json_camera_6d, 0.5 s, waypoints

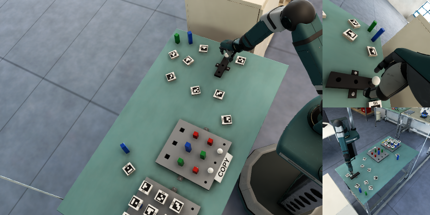R 340 -268 1481, 14 45 88, -51 -73 46, 30, tips 15 16 125, 15 78 126, 6 44 74. Base. Camera 1322, -15 -45 -88
{"arm": {"position": [0.340, -0.268, 1.481], "rotation": [-0.846, 0.518, -0.127, -0.513, -0.726, 0.458], "gripper": 0.030, "thumb": [0.015, 0.016, 0.125], "index": [0.015, 0.078, 0.126], "middle": [0.006, 0.044, 0.074]}, "base": [0.000, 0.000, 0.000]}

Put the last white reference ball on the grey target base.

{"arm": {"position": [0.350, -0.299, 1.497], "rotation": [-0.863, 0.494, -0.103, -0.482, -0.747, 0.458], "gripper": 0.029, "thumb": [0.015, 0.016, 0.125], "index": [0.015, 0.078, 0.126], "middle": [0.006, 0.044, 0.073]}, "base": [0.000, 0.000, 0.000]}
